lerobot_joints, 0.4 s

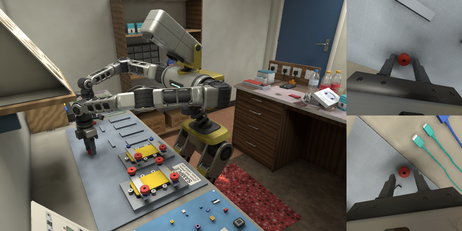R joints 106 69 -115 94 -85 80 -119, 440 -397 898, 0 0 -100, -60 -80 0, 46. L joints 94 -19 -116 34 -65 78 61, 526 -92 879, 0 0 -100, -19 98 0, 46. Torso joints 374. Base. Camera 648 832 1425, -48 -77 -42, -84 54 -3
{"right_j1.pos": 106.0, "right_j2.pos": 68.8, "right_j3.pos": -114.5, "right_j4.pos": 94.2, "right_j5.pos": -85.0, "right_j6.pos": 80.2, "right_j7.pos": -119.1, "right_grip.pos": 42, "left_j1.pos": 94.0, "left_j2.pos": -18.6, "left_j3.pos": -116.4, "left_j4.pos": 34.2, "left_j5.pos": -64.8, "left_j6.pos": 78.2, "left_j7.pos": 60.5, "left_grip.pos": 42, "t1.pos": 374.5, "forward.pos": 0.0, "left.pos": 0.0, "turn_left.pos": 0.0}

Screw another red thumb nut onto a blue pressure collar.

{"right_j1.pos": 106.0, "right_j2.pos": 68.8, "right_j3.pos": -114.5, "right_j4.pos": 94.2, "right_j5.pos": -85.0, "right_j6.pos": 80.2, "right_j7.pos": -119.1, "right_grip.pos": 42, "left_j1.pos": 93.5, "left_j2.pos": -18.4, "left_j3.pos": -116.5, "left_j4.pos": 34.5, "left_j5.pos": -64.9, "left_j6.pos": 77.4, "left_j7.pos": 60.6, "left_grip.pos": 26, "t1.pos": 374.5, "forward.pos": -0.1, "left.pos": 0.0, "turn_left.pos": 0.0}
